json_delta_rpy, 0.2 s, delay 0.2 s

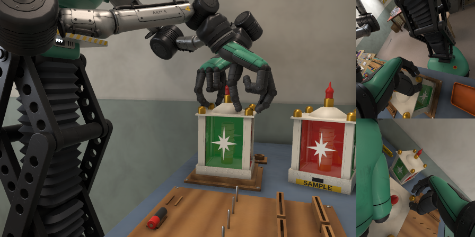R 475 26 977, -1 1 -100, 99 14 0, 26, tips 15 26 124, 24 67 126, 6 67 125, -10 40 66, -21 39 60. L 372 131 977, 1 0 -100, 70 71 1, 26, tips 15 -26 124, 24 -67 126, 6 -67 125, -10 -40 66, -22 -39 59. Base. Camera 523 -604 1028, -31 94 -13, 95 31 0

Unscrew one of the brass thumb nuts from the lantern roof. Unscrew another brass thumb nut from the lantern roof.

{"right": {"position": {"x": -0.7, "y": -0.5, "z": -0.7}, "grip": 0.14, "thumb": {"thumb_x": 0.1, "thumb_y": 2.5, "thumb_z": 0.0}, "index": {"index_x": 0.0, "index_y": -3.0, "index_z": 0.1}, "middle": {"middle_x": 0.0, "middle_y": -2.5, "middle_z": 0.1}}, "left": {"grip": 0.14, "thumb": {"thumb_x": 0.1, "thumb_y": -2.5, "thumb_z": 0.0}, "index": {"index_x": 0.0, "index_y": 3.0, "index_z": 0.1}, "middle": {"middle_x": 0.0, "middle_y": 2.6, "middle_z": 0.0}}}
